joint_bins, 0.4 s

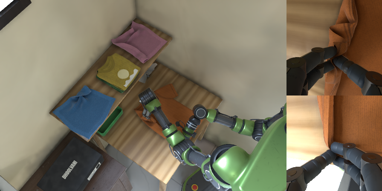R joints -35 0 100 57 -80 108, 356 135 842, -10 33 -94, 27 -90 -35, 0, tips 0 -6 145, 12 4 147, -12 4 147. L joints -4 25 80 19 -100 113, 606 194 871, -11 33 -94, 23 -91 -35, 0, tips 0 7 146, 12 -5 147, -12 -5 148. Torso joints 633. Base. Camera 60 567 2493, 37 -24 -90, -61 -79 -4

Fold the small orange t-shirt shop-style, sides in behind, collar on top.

145 124 116 162 125 101 0 128 128 128 128 128 128 128 128 128 112 142 89 104 133 123 0 128 128 128 128 128 128 128 128 128 128 128 128 128
